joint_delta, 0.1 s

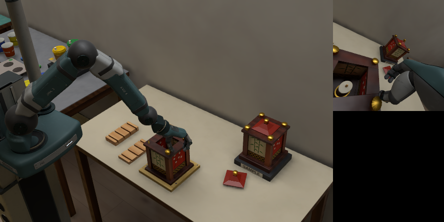R joints -48 43 110 -10 0, 426 434 190, 0 0 -100, 67 75 0, 34, tips 16 24 124, 24 73 126, 7 73 126. Torso joints 753. Base. Camera 1257 -616 1361, -52 62 -59, 80 60 -7

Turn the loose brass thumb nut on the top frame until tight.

R512494516491499501t497498501i500500500m500500500 B500500500
